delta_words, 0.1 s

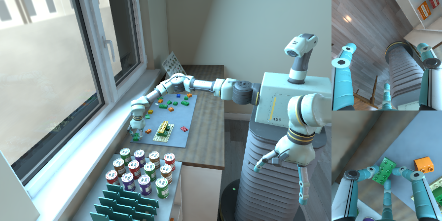R -239 808 1057, -16 98 14, 99 16 -2, 33, tips 0 -29 147, 17 13 146, -18 13 146. L 335 522 435, 0 100 0, -89 0 45, 142, tips 0 82 147, 71 -41 147, -71 -41 147. Base. Camera 841, -4 51 86, 100 7 0

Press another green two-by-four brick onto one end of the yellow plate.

R right 1 up 1 tipaway 0 close 15t500508498i497496498m502495499 L right 0 tipaway 0 B500500500
